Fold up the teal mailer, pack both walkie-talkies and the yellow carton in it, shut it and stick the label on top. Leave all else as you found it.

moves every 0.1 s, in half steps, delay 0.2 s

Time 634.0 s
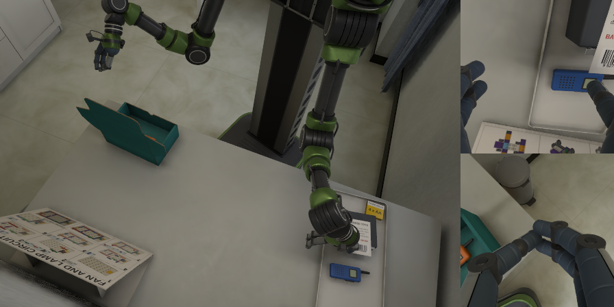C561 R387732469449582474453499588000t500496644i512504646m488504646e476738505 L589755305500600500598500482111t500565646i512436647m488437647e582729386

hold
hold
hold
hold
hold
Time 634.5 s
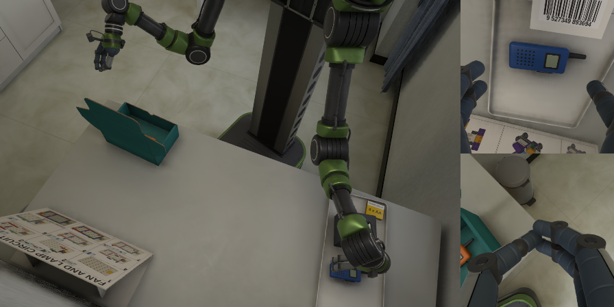C561 R387732469449582474453499588000t500496644i512504646m488504646e476738505 L603757293500600501599501485111t500565646i512436647m488437647e586723378

L502500501
hold
R500500503
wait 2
L500520503500502500500
L502542501500504500500
L502562501500506500500
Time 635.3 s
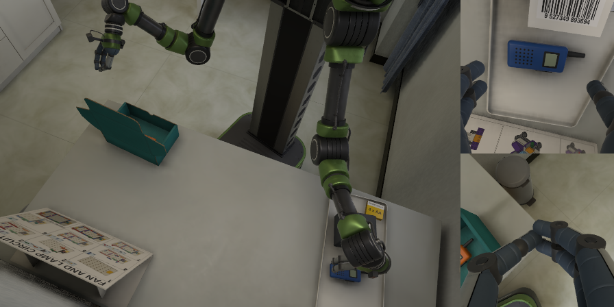C561 R387732469449582474453499588000t500496644i512504646m488504646e476738505 L603757293500600500599500485111t500565646i512436647m488437647e586724379

L500570500498508499500
L500570500
L499570502
L500566503
L500560503
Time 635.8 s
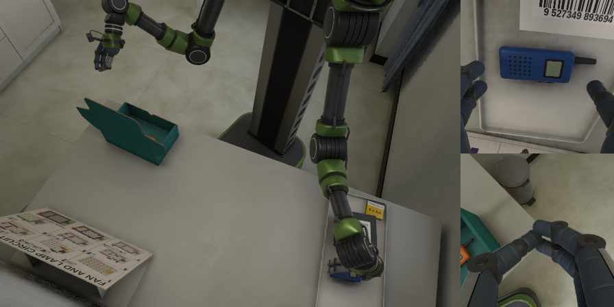C561 R387732469449582474453499588000t500496644i512504646m488504646e476738505 L603770292501600500598500481111t500565646i512436647m488437647e586726381

L500542503
hold
hold
hold
hold
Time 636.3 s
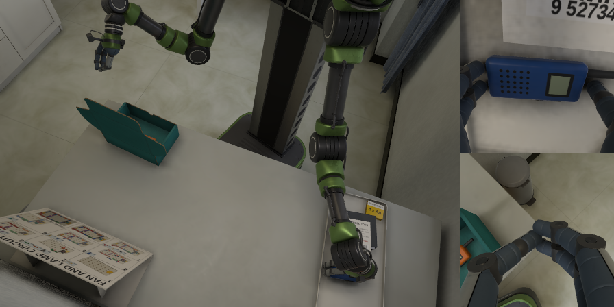C561 R387732469449582474453499588000t500496644i512504646m488504646e476738505 L603778293500600500598500481111t500565646i512436647m488436647e586726382

L500502503500500500500t500496500i500504500m500503500
Lt500495500m500504500
L502500501i500505500m500505500
Lt500496500i500505500m500505500
Lt500495500i500506500m500505500
Li500506500m500505500
